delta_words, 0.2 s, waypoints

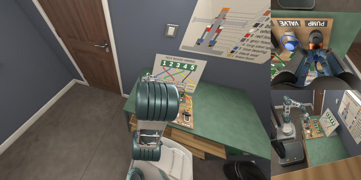R 85 633 397, 7 98 21, -45 -15 88, 14, tips 0 -9 160, 11 0 160, 0 24 158, -24 0 158. Base. Head 20 52. Camera 705, 0 79 61, 100 0 0

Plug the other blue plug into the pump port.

R down 3 tipaway 0 close 13t500505498i493500497m500498499r502500500 B500500500
